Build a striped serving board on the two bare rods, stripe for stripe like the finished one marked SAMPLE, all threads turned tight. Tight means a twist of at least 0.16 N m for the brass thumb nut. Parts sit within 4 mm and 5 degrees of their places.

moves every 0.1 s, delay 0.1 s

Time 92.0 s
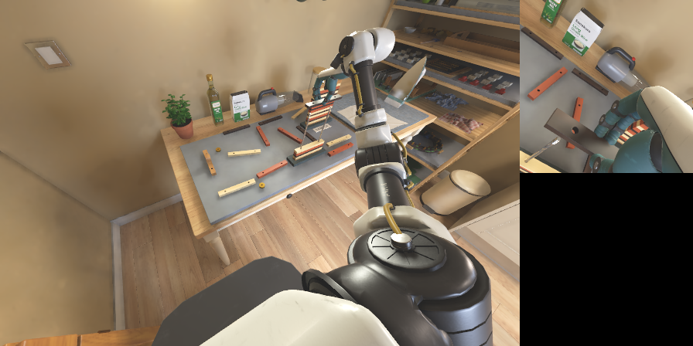C550 R560583411500600501452499588017t515531624i524563625m506563625r490542556l478542551e574579324 E471549

hold
hold
hold
hold
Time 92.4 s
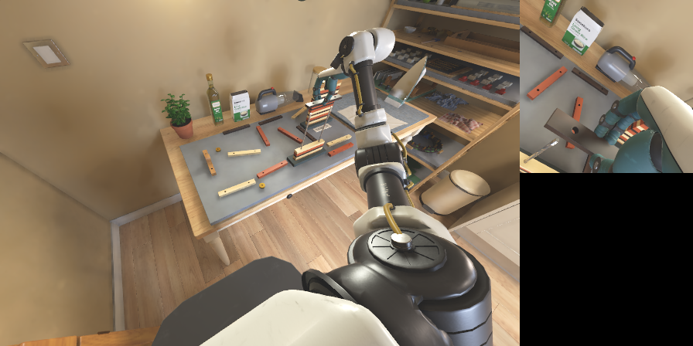C551 R560584410500600500452500588017t515531624i524563625m506563625r490542556l478542551e574579324 E471549

R499505495500499500500
R497511493500498500500
R497514493
R499510496
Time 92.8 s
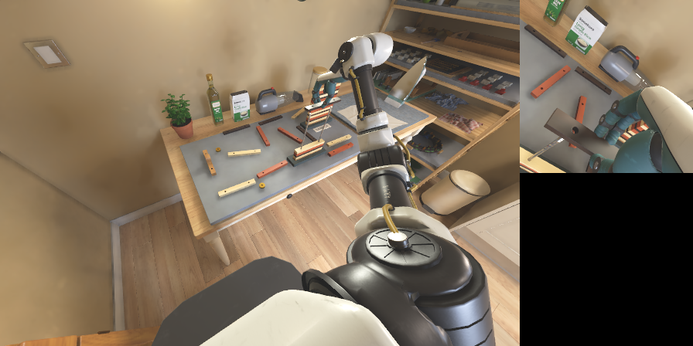C551 R559587409500600500451500587017t515531624i524563625m506563625r490542556l478542551e577581321 E471549

R499508498
R499506499
R499506499t501519494i498489497m500490496r500501500
R499505498
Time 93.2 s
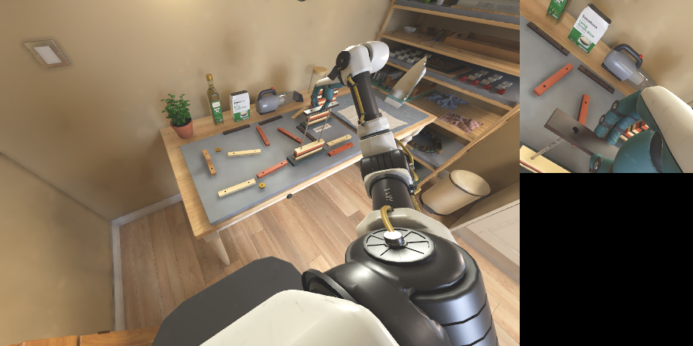C551 R559591409500600500451500587017t515531624i524563625m506563625r490542556l478542551e579582320 E471549

R500502498
hold
hold
hold
R499498500498501499500
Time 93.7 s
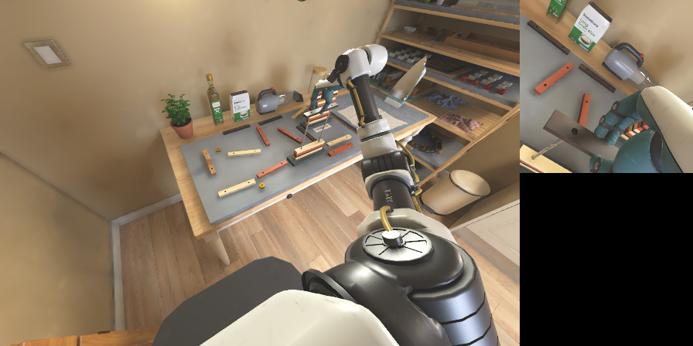C551 R559592409500600500451500587017t515531624i524562625m507563625r490543556l478542551e579583319 E471549

R499502502497501499500
R498517502497501499500
R498533500
R499528498
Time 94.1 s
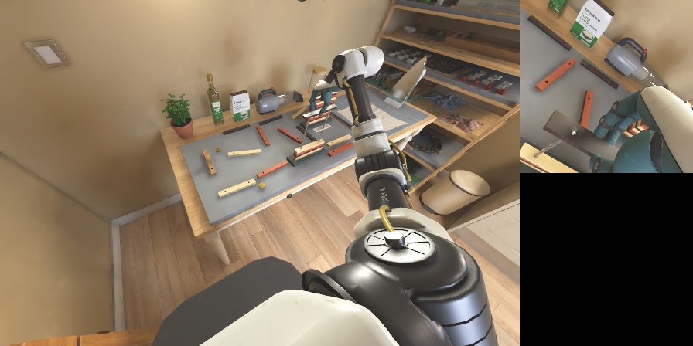C551 R559598410501600496452504588017t515531624i524562625m507562625r490543556l478542551e576585320 E471549

R500513498
R500499498
hold
hold
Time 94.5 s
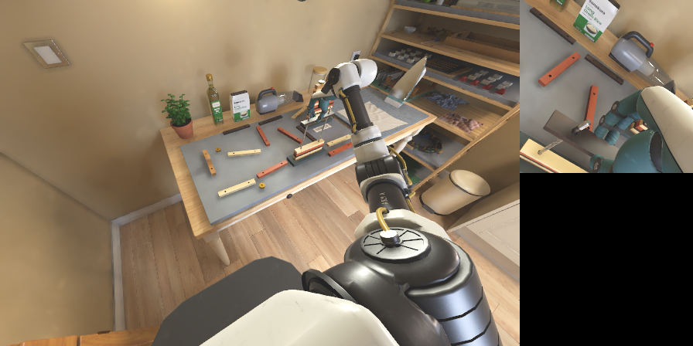C551 R559602410501600497452503588017t515531624i524562625m507562625r490543556l478542551e577586319 E471549

R500510498501500501500
R501522497502500502500
R501531497
R500533498
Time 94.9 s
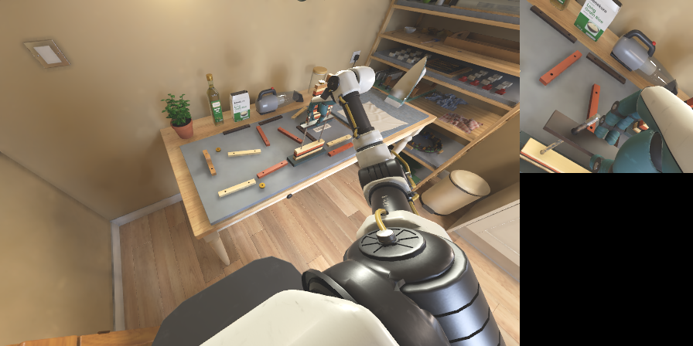C551 R559609409499600498452501588017t515531624i524562625m507562625r490543556l478542551e580588315 E471549

R499535498
R499536499t503520494i498491497m499491496
R500535499501501500500
R500534499
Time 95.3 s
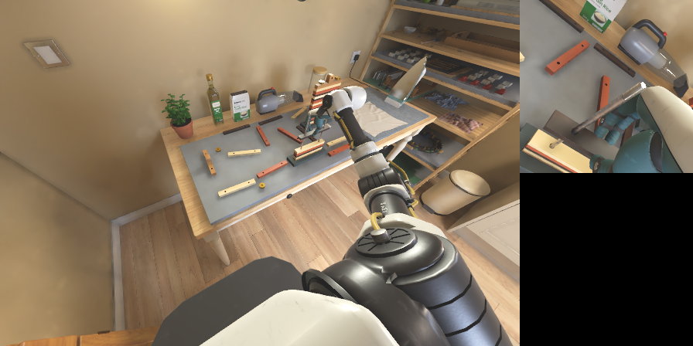C551 R559624410499600498452501588017t515531624i523562625m507562625r490543556l478542551e580594312 E471549

R499532498
R499528498
R499523498
R500515499t502515495i499493497m499493497
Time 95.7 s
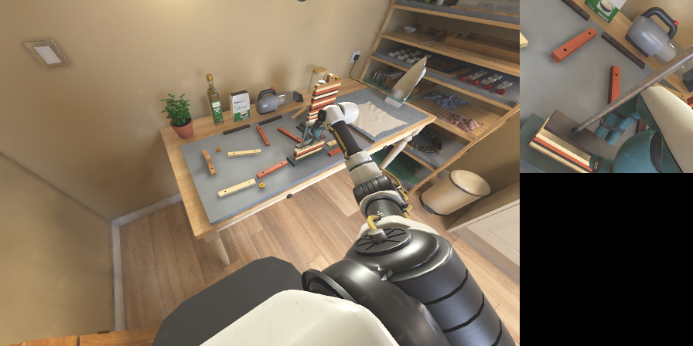C551 R559636409499600499453501588017t515531624i523562625m506562625r490543556l478542551e578598310 E471549

R500507499t501505499i500497499m500498499
Rt500499500i500501500m500501500
Rt500497500i500503500m500503500
Rt500495500i500505500m500505500
